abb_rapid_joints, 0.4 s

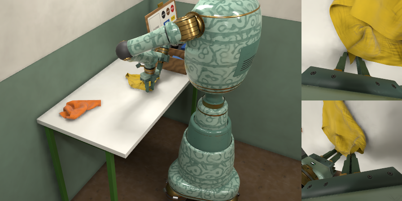R joints 38 10 -61 84 83 -88 71, 374 59 65, -13 48 -87, 13 -86 -49, 3. L joints 67 37 -112 105 75 -72 95, 341 170 12, 1 0 -100, -11 -99 0, 29. Torso joints 421. Base. Camera -801 1359 1075, 57 -59 -57, -72 -69 0
T_ROB_R: MoveAbsJ [37.7,10.5,-60.5,84.4,83.1,-88.4,70.5], vmax, fine, tool0;
T_ROB_R: g_MoveTo 2.6;
T_ROB_L: MoveAbsJ [67.0,37.0,-112.1,104.5,75.1,-72.2,94.7], vmax, fine, tool0;
T_ROB_L: g_MoveTo 29.3;
Set_torso [420.6];
Set_base [0.0,0.0,0.0];

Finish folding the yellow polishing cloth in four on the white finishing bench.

T_ROB_R: MoveAbsJ [37.7,10.5,-60.5,84.4,83.2,-88.4,70.4], vmax, fine, tool0;
T_ROB_R: g_MoveTo 0.0;
T_ROB_L: MoveAbsJ [66.9,36.8,-112.0,104.2,75.2,-72.1,94.5], vmax, fine, tool0;
T_ROB_L: g_MoveTo 24.3;
